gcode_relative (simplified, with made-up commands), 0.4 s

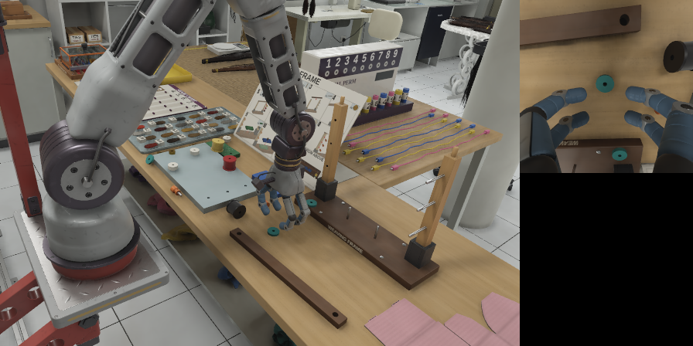R 686 -68 36, 0 0 -100, 0 100 0, 48, tips 18 -32 134, 18 32 135, -18 32 135, -18 -32 135. Base. Camera 119 -678 648, 54 67 -51, 81 -59 8

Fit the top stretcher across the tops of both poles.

G91 G1 X0.0 Y0.0 Z0.0 A0.0 B0.0 C0.0 S126.1
M100 (thumb) 0.0 -33.8 7.1
M100 (index) 0.0 34.2 5.0
M100 (middle) 0.0 34.2 5.0
M100 (ring) 0.0 -34.0 5.1
